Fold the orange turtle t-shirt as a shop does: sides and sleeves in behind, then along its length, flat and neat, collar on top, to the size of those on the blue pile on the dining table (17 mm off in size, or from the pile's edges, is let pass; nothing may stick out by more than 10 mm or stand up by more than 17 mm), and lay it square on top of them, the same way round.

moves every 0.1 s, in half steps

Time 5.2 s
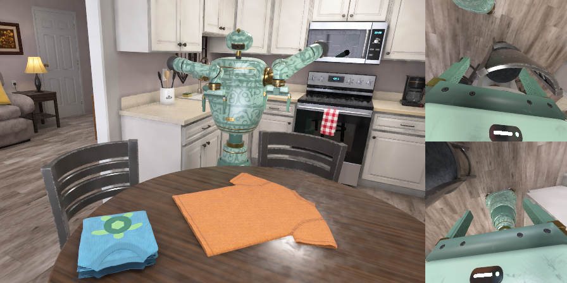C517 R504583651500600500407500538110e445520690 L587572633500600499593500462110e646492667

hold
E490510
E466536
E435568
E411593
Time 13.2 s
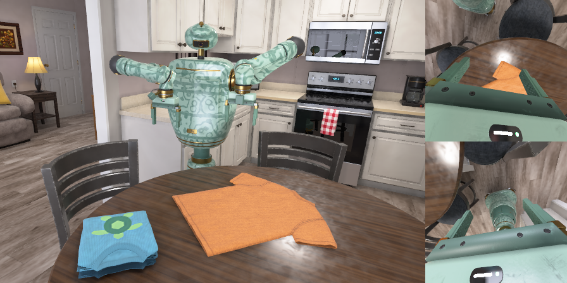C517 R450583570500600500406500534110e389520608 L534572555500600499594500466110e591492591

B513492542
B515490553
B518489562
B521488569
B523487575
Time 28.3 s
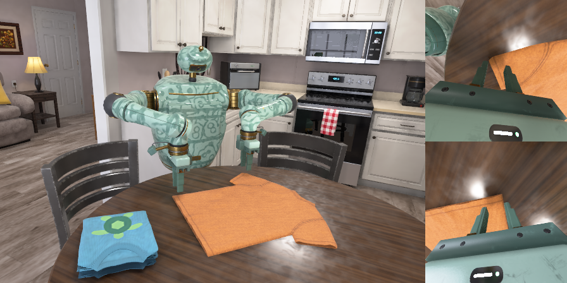C517 R474615478500600500459500591036e414551516 L540615532500600500541500409036e588554585

R501520503 L497520501
R501512503 L499512502
L500504500
hold
hold
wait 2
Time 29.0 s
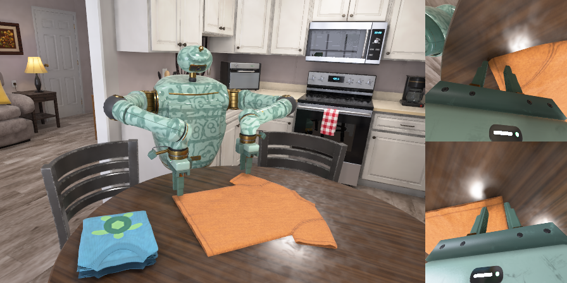C517 R474618478500600500459500591036e414552516 L540618531500600500541500409036e588556585

R499504502 L499504502
R499510502 L499510502
R499514502 L499514502
R500512500 L500514500
R500508500
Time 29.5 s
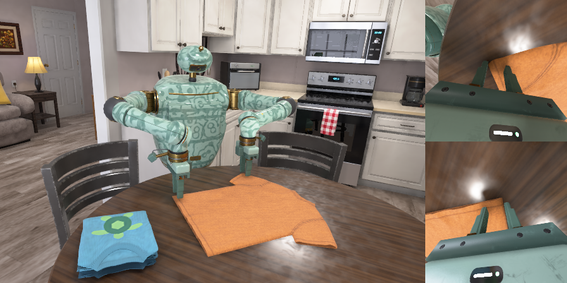C517 R474621478500600500459500591036e414554516 L540621531500600500541500409036e588558585

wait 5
R499498502
hold
R499498502
hold
hold
R499502502 L499502502
R499504502 L499504502
L499504502
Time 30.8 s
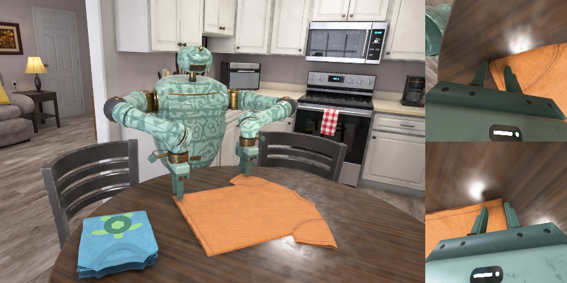C517 R474621479500600500458500591036e414554516 L540621531500600500541500409036e588558585

hold
hold
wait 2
R500502500 L500502500
R500504500 L500504500
R499504502
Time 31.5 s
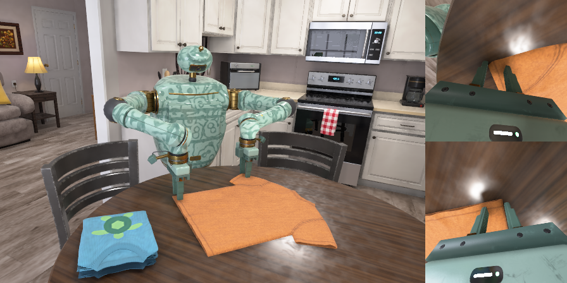C517 R474622478500600500459500591036e414555516 L540622531500600500541500409036e588559585

hold
L499500502
hold
hold
R500500500 L499502502
R500502500 L499504502
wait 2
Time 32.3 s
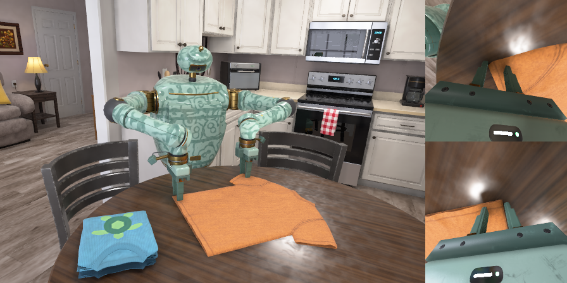C517 R474623478500600500459500591036e414555516 L540622531500600499541499409036e588559585

hold
R501502503
hold
R500502500
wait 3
R500502500
R500504500
hold
hold
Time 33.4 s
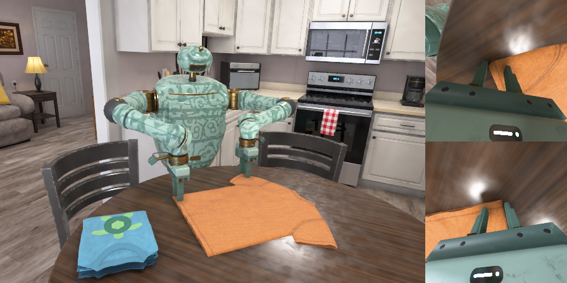C517 R474623479500600500459500591036e414555516 L540622531500600499541499409036e588559585

R500504500500502500495 L500504500502500501495
hold
hold
R499504502502498501495 L499504502502500501494
hold
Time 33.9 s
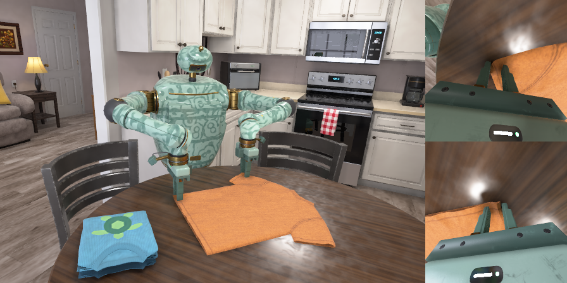C517 R474623478500600500459500591026e414555516 L540622531500600499541499409025e588559585

hold
R499504502500500500494 L499504502500500500495
hold
hold
R499504502502500501495 L499504502502500501495
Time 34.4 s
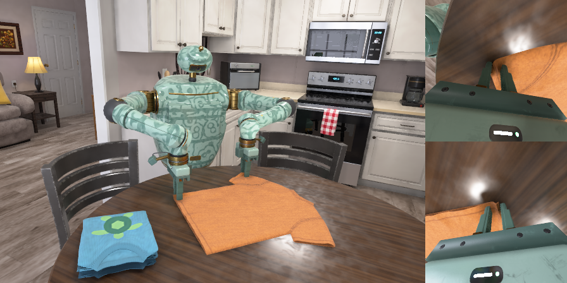C517 R474623478500600499459501591015e414555516 L540622531500600499541499409016e588559585

hold
hold
R499504502502500501495 L499504502502500501495
hold
hold
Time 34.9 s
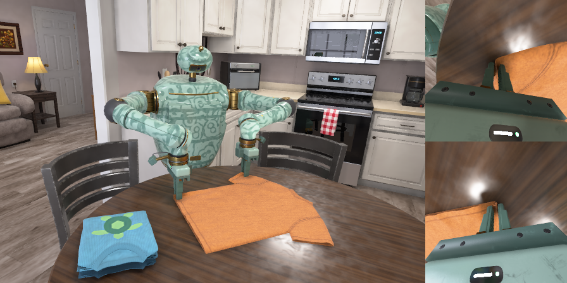C517 R474623478500600500459500591011e414555516 L540622531500600499541500409011e588559585

R499504502500500500497 L499504502500500500497
R499504502500500500497 L499504502500500500497
R497504501500500500497
L499504502502500501495
hold
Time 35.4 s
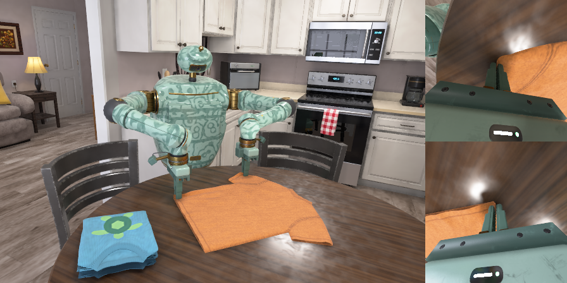C517 R474623478500600499459501591004e414555516 L540622531500600499541499409003e588559585

hold
hold
R499504502502500501490
hold
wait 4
R496496505 L498496506
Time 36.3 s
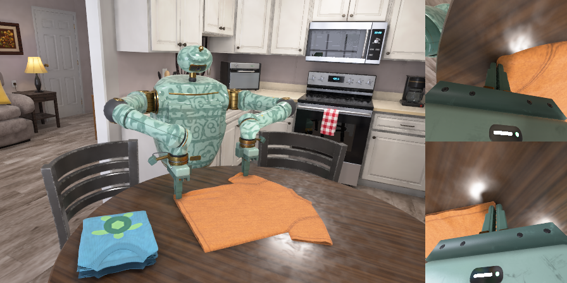C517 R474623479500600500459500591004e414555516 L540622531500600499541500409003e588559585

R494488510 L495488511
R492486514 L492486514
R491488518 L491486518
R488492519 L488492519
R487496521 L487496521
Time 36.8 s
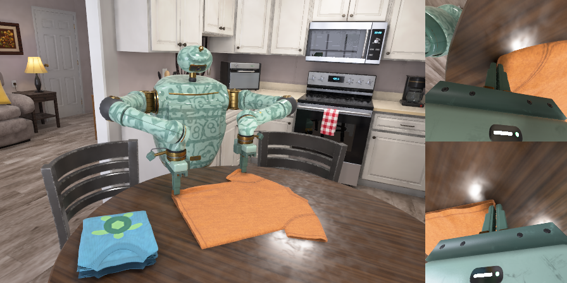C517 R472621482500600500459500591004e410553516 L538620535500600500541500409003e589557586

R486498523 L486500523
R484498524 L486498524
R482498527 L484498528
R481498529 L483498530
R481500531 L481500531
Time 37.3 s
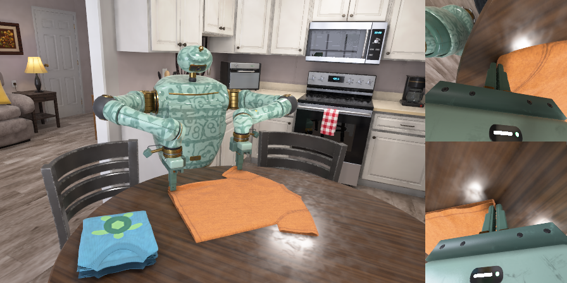C517 R468620489500600500459500591004e404553517 L534619542500600500541500409003e590556587

R481500531 L481498531
R480500533 L480498533
R479498535 L479498535
R476498538 L477500536
R476498538 L476498538
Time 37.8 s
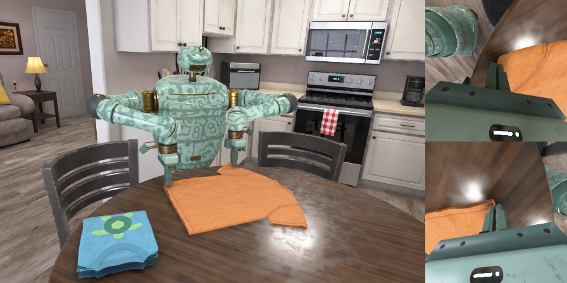C517 R462620498500600500459500591004e396553519 L528619551500600500541500409003e590554587

R476500538 L476498538
R476500538 L476500538
R474498537 L476500538
R474498537 L476498538
R476500538 L476498538
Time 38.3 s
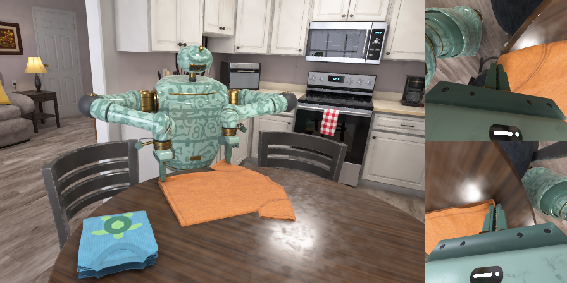C517 R456620507500600500459500591004e388553523 L522619560500600500541500409003e588552586

R477500536 L477500536
R477500534 L477500534
R478500532 L480498533
R479500530 L480498533
R481498529 L481500531
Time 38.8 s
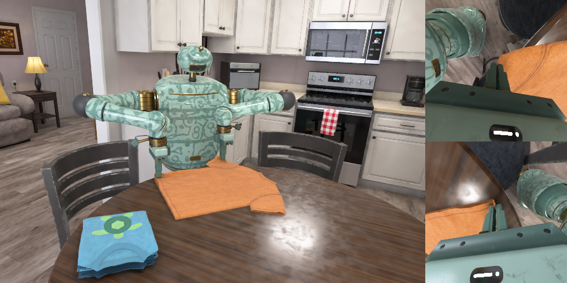C517 R451620516500600500459500591004e381553526 L516619569500600500541500409003e586550584

R482498527 L483500525
R485500522 L487500521
R492500514 L492500514
hold
hold
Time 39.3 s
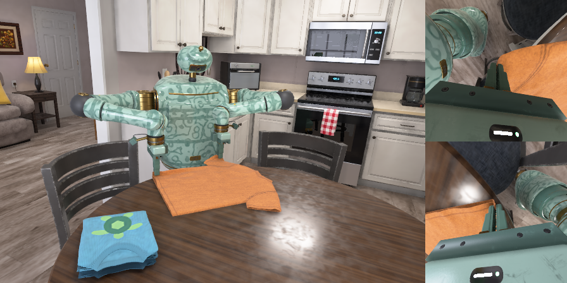C517 R448620519500600500459500591004e378554528 L514619572500600500541500409003e584549582

L500498500
hold
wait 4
R498496499 L501492498
R500494500 L502482496
R500494500 L502476494
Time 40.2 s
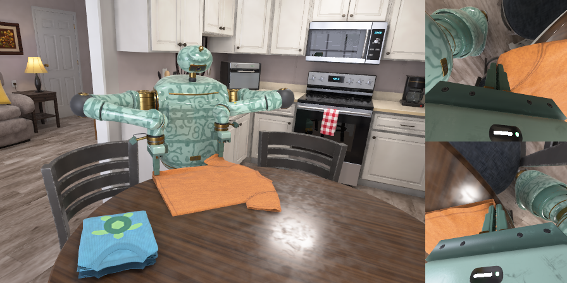C517 R448619519500600500459500591004e378554528 L514617572500600500541500409003e584548582

R501494498 L503474493
R501492498 L504474491
R502492496 L505474487
R502492496 L506472485
R502492494 L507470483
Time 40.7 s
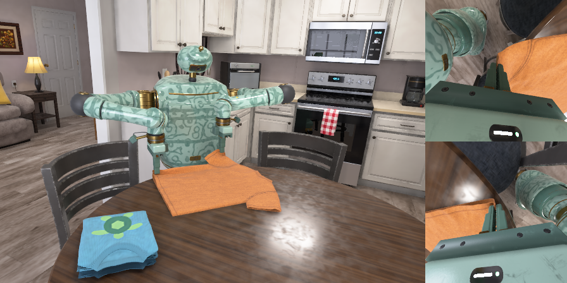C517 R449618518500600500459500591004e378553528 L515610568499600500541500409003e585543584

R502492494 L510472480
R504492495 L512472477
R505492493 L513472475
R504492491 L512472470e500492504
R504492491502500501500 L514474467e499498502
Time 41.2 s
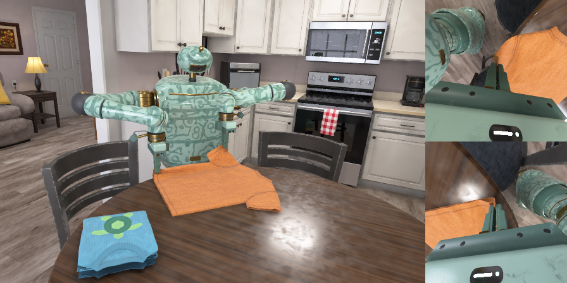C517 R450616516500600500459500591004e379552527 L518603561499600500541500409003e586539587

R504492491504500502500 L514476465503500499500
R505492489507500505500 L518476462504500502500
R505494489508500506500 L519480460506500502500
R507494488511500505500 L520482456507498503500
R506494485511500505500 L519486454507500503500
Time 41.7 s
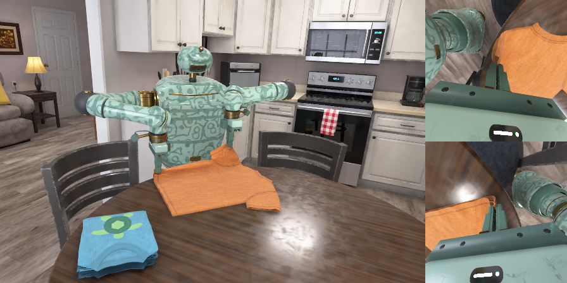C517 R451614513497600508459492591004e383551525 L523597551498600505542506409003e586539587

R505496487511500505500 L519490454507500503500
R505498487511500505500 L519494454507500503500
R507498488511500505500 L521498455506500502500
R507498488510500506500 L519500454506500502500
R505500487510500506500 L519504454507500503500
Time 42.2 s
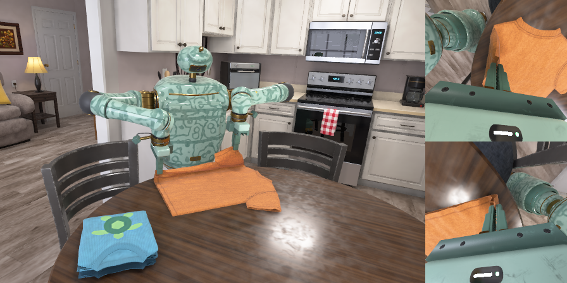C517 R453614509492598518460481589004e389550522 L529596538495599512541513410003e583541583

R505500487511500505500 L521508455507500503500
R505502487511500505500 L520512456507500505500
R505502487511500505500 L518514457505500504500
R505502489511500505500 L516518461506500502500
R504502491510500506500 L514520465506500502500
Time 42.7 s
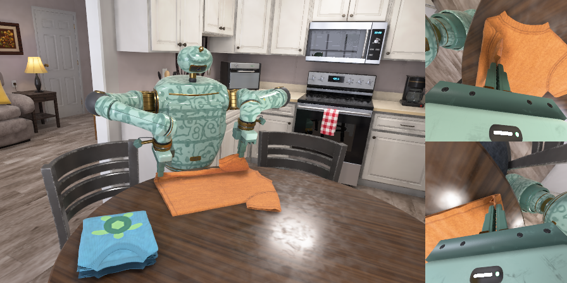C517 R454615506488595528461470587004e396550520 L534600527491598519540521411003e578546578

R504504491508500506500 L516522467506500502500
R506504492509500504500 L515522469506500502500
R503506493509500504500 L511524472506500502500
R502506494511500505500 L508526475506500502500
R502506494509500504500 L508526480506500502500
